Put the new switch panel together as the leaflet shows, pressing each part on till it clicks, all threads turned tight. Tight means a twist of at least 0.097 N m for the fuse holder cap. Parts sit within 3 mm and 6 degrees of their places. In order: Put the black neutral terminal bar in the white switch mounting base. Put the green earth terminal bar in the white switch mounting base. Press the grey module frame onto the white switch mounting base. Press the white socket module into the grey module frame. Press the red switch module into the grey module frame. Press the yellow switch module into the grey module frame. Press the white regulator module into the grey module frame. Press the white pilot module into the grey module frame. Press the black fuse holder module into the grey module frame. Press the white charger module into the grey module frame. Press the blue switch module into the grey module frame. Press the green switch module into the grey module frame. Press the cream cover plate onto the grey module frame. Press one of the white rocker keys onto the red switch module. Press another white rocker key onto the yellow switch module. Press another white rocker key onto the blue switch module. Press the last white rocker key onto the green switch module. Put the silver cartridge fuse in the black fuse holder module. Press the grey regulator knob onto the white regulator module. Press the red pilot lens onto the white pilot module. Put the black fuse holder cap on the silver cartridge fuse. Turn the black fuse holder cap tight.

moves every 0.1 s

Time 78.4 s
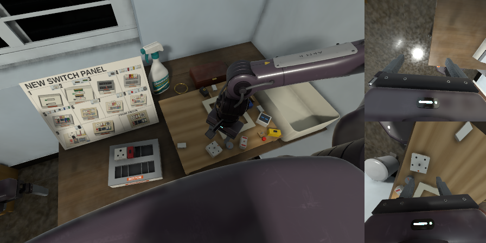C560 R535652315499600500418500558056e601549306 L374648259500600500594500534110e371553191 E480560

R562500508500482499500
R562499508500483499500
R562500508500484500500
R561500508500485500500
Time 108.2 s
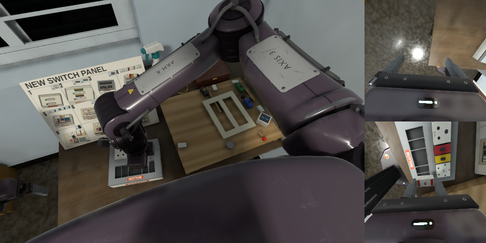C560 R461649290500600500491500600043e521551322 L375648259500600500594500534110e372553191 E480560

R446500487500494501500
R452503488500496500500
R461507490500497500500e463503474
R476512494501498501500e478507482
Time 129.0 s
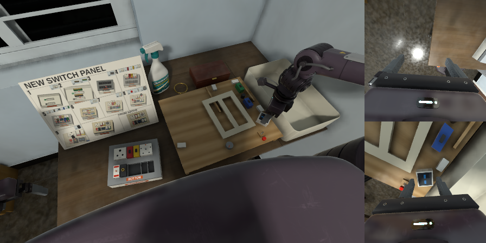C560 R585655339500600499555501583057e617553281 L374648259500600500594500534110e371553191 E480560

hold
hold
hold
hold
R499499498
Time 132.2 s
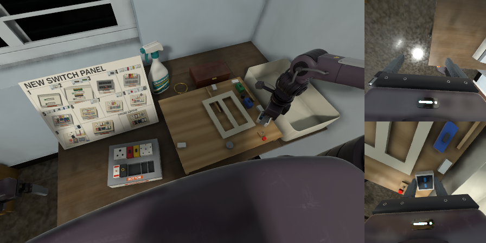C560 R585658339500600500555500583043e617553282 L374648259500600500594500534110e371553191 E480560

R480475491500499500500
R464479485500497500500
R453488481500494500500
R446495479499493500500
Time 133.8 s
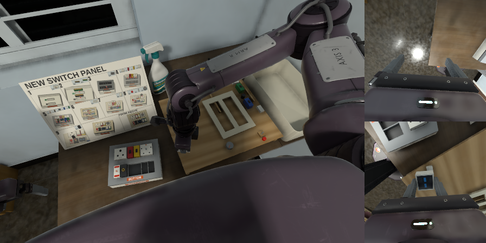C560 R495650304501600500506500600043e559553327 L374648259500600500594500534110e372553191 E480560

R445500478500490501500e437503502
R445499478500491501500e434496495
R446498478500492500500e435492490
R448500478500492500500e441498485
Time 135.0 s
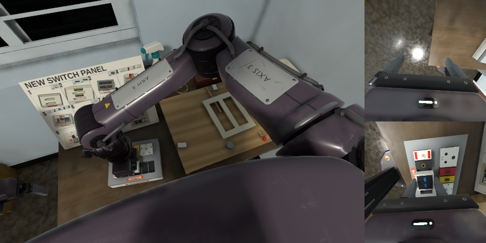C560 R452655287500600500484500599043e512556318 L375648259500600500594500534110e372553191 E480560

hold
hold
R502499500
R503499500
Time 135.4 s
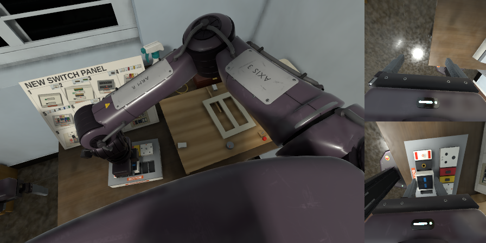C560 R452655287500600500484500599043e512556318 L375648259500600500594500534110e372553191 E480560

hold
hold
hold
R501501499
R501503499
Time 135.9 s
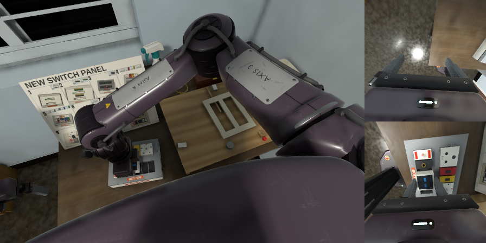C560 R452655287500600500484500599043e512556318 L375648259500600500594500534110e372553191 E480560

R501506499501499500500
R502508499
R502509499500500500500
R501509499
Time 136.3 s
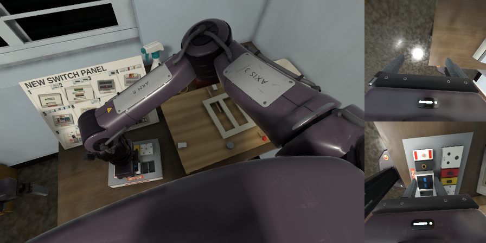C560 R452659287500600500483500599043e511558317 L375648259500600500594500534110e372553191 E480560

R501507500
R501504501
R501502500
R500501498
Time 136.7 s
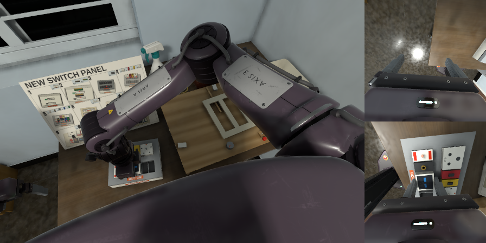C560 R452661287500600500483500599043e511559317 L375648259500600500594500534110e372553191 E480560

R501501498
R502501498
R502502499
R502503499
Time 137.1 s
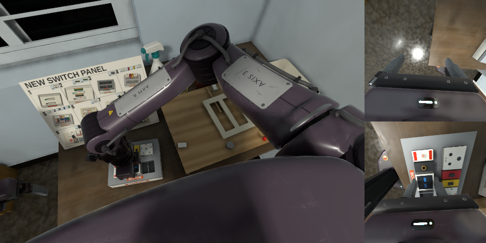C560 R452662287500600500483500599043e511559317 L375648259500600500594500534110e372553191 E480560

R501506499
R501510499
R502513499
R502515499
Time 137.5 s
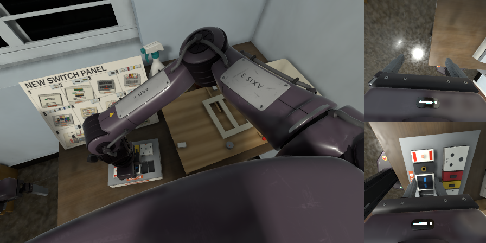C560 R452664287500600500483500599043e510561317 L375648260500600500594500534110e372553191 E480560

R502512499
hold
R502507499
R502503499e498499499
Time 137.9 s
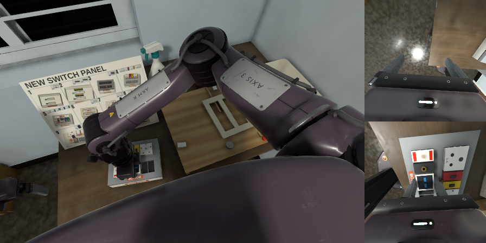C560 R452664287500600500483500599043e510561317 L375648260500600500594500534110e371553191 E480560

R502502499
hold
hold
R501501499500500500510
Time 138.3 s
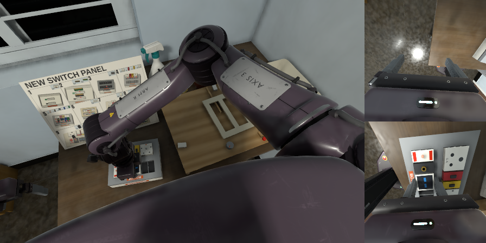C560 R452664287500600500483500599043e510560316 L375648259500600500594500534110e372553191 E480560

R501500499500500500507
hold
hold
R502499500
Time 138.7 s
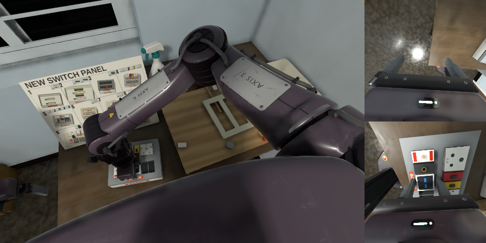C560 R452664287500600500483500599051e510560316 L375648259500600500594500534110e372553191 E480560

hold
hold
hold
R502488500
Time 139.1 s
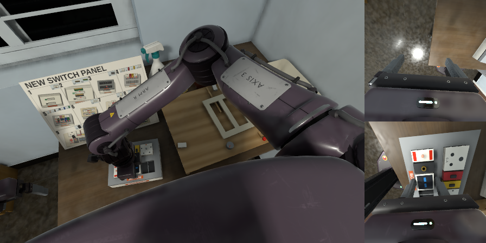C560 R452663287500600500483500599050e511560316 L375648259500600500594500534110e372553191 E480560

R505478502
R517475509
R531478518500499500500
R542486525e540483518
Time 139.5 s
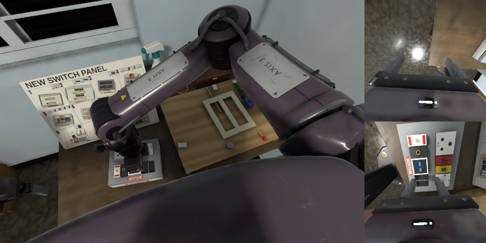C560 R462653293500600500482500598050e519554322 L375648259500600500594500534110e372553191 E480560

R549495529500498500500
R551499530
R552500529500498500500
R551500529500497500500
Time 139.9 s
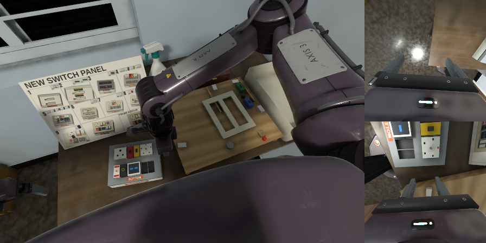C560 R484653306500600500479500598050e543549327 L375648259500600500594500534110e372553190 E480560

R551499530500497499500e553488500
R551499530500497499500e550490495
R551500530500497500500e551491491 Le499500503
R551500530500497500500
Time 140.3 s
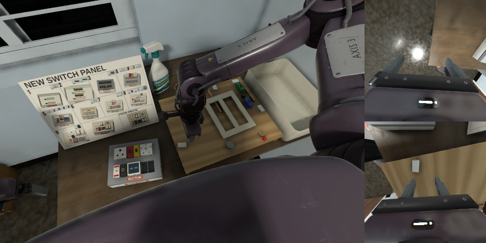C560 R506653320500600500474500597050e567545325 L375648259500600500594500534110e372553190 E480560

R551499531500497500500e551502483
R551500530500497500500e547509480
R552500530e545508477
R551500530500497500500e538505477
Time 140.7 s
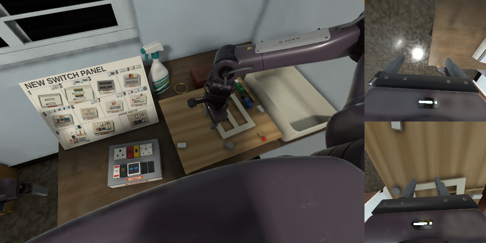C560 R529653333499600500471500596050e589547316 L374648259500600500594500534110e371553190 E480560

R551500530500497499500
R551500530501497499500
R550499530501497500500e522507481
R551499529500498500500
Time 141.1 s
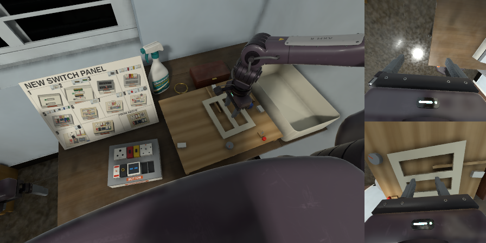C560 R551653347500600500466500594050e601549306 L374648259500600500594500534110e371552191 E480560

R550500529500498500500
R544500527
R538500522501499499500
R528502516501499499500
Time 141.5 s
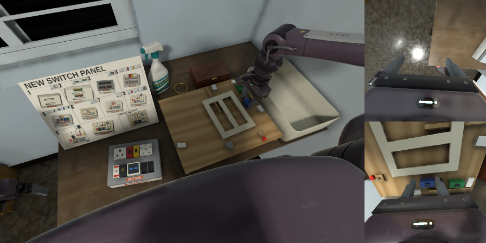C560 R569653358500600500464500593050e604550302 L374648259500600500594500534110e371553190 E480560

R518504510
R509503505
hold
hold
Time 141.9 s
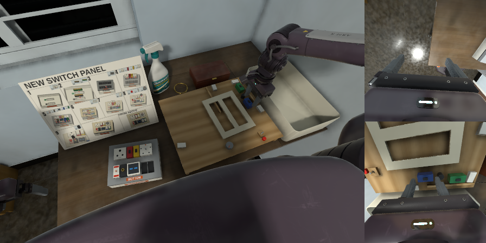C560 R573654360500600500464500593050e604550302 L374648259500600500594500534110e371553190 E480560

hold
hold
R500499499
R499499499
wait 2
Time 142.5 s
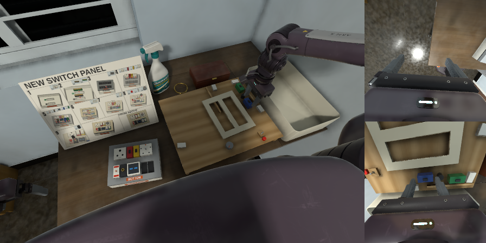C560 R572654360500600500464500593050e604550302 L374648259500600500594500534110e371553190 E480560

hold
R500502499
R500504499
R501507499
R501510499
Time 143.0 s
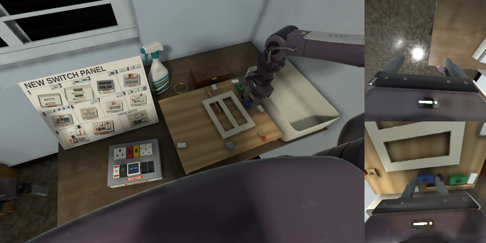C560 R572656360500600500464500593050e604551303 L374648259500600500594500534110e371553190 E480560

R500510499
R500507499
hold
R500500499
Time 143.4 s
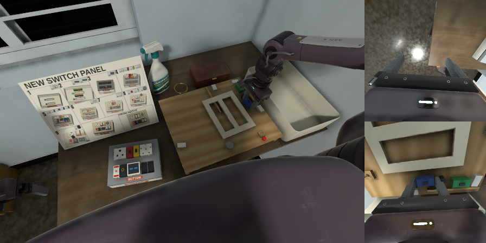C560 R573660360500600500464500593050e603552304 L374648259500600500594500534110e371553190 E480560

hold
hold
R500499499500500500460
R500499499500500500460
R500499500500500500460
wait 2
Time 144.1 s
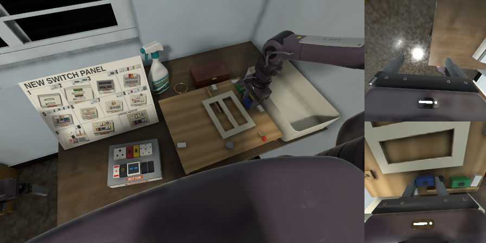C560 R572659360500600500464500593044e603552304 L374648259500600500594500534110e371553190 E480560

R501500498500500500460
R501500499500500500490
R500500499500500500490
R500500499500500500490
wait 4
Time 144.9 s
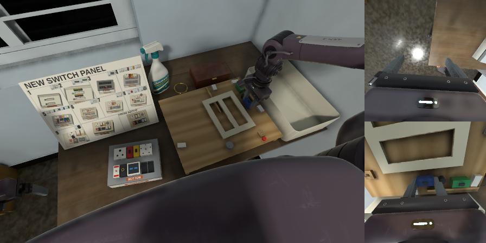C560 R572659360501600500464500593043e603552304 L374648259500600500594500534110e371553190 E480560

R499488498e501494498
R495478495e504491496
R482475487
R468479478500501500500
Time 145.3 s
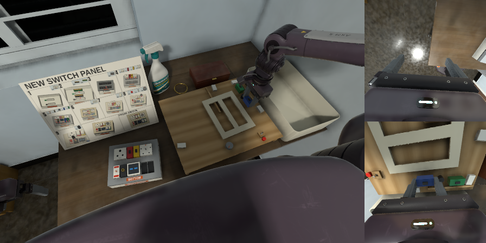C560 R568653358500600500464500593043e604550302 L374648259500600500594500534110e371553190 E480560

R456487471500502500500
R450495468500502500500
R449499466500502500500e485497515
R449500466499503501500
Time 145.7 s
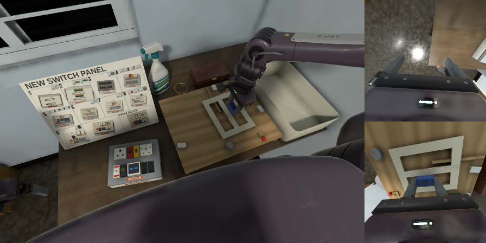C560 R548650344501600501467500594043e602549305 L374648259500600500594500534110e371553191 E480560

R449500466499503501500
R449500465500503500500
R449499466500503500500e465501525
R449499466500503501500e461500525
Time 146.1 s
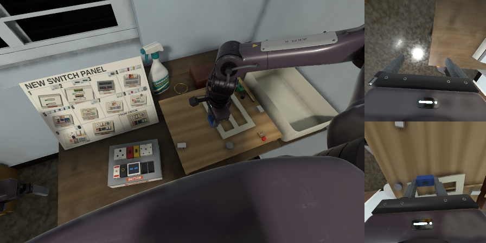C560 R524649329501600500471500596043e589549315 L374648259500600500594500534110e371553191 E480560

R449499466500504501500e455503524
R449500466500504500500e451505521
R450500466499503500500e446507519
R449499466499503500500e443506515
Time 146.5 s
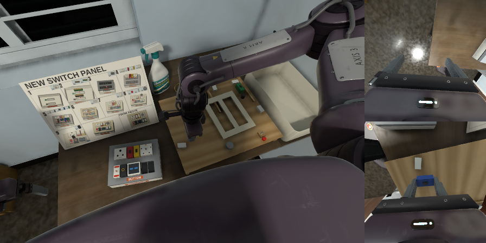C560 R502649315501600500476500597043e568551325 L374648259500600500594500534110e371553190 E480560

R449500466500503501500
R449499466500503501500e438501504
R450499466500503500500e434497498
R451500467500502500500e440502493
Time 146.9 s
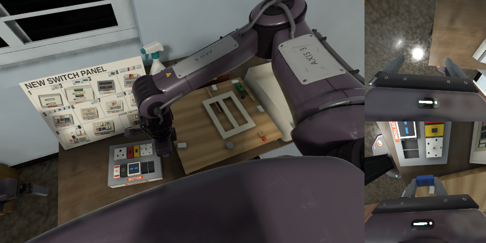C560 R478649300501600500481500598043e540552327 L375648259500600500594500534110e372553191 E480560

R456502470500502501500e449508489
R463505475e457509487
R477511484e472509490
R490515492
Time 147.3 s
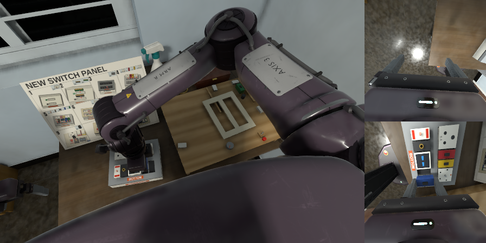C560 R463653289501600500483500599043e522556322 L375648259500600500594500534110e372553191 E480560

R497510497
hold
hold
hold
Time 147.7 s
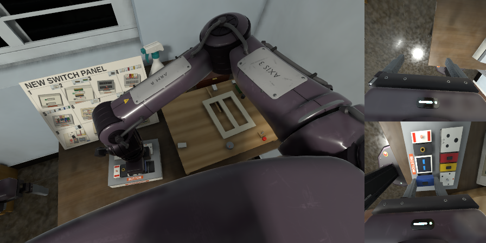C560 R461655288500600500483500599043e520557322 L375648259500600500594500534110e372553191 E480560

R502499500500501500500
hold
R501500499
R501502499
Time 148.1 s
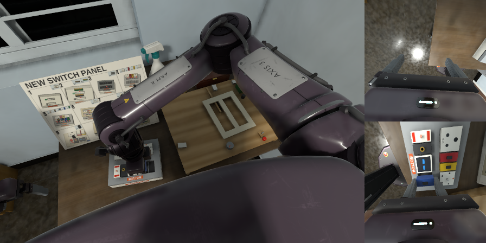C560 R461655288500600500484500599043e520557322 L375648259500600500594500534110e372553191 E480560

R501504500
R501507500
R501509499
R501510499
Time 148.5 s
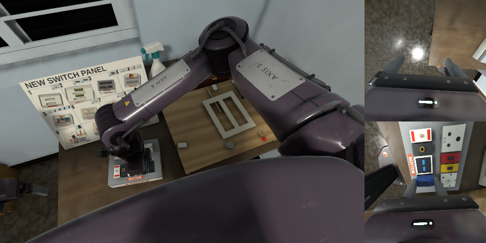C560 R461658288500600500484500599043e520559321 L375648259500600500594500534110e372553191 E480560

R501508500
R502505500
R501503500
R500502499
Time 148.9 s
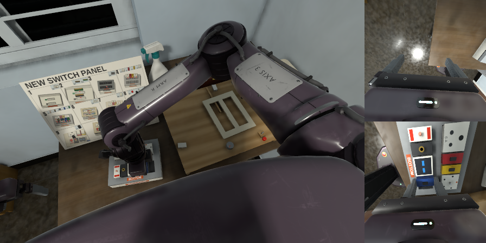C560 R461661289500600500484500599043e520561321 L375648259500600500594500534110e372553191 E480560

hold
R502500498
R502501498
R501502500
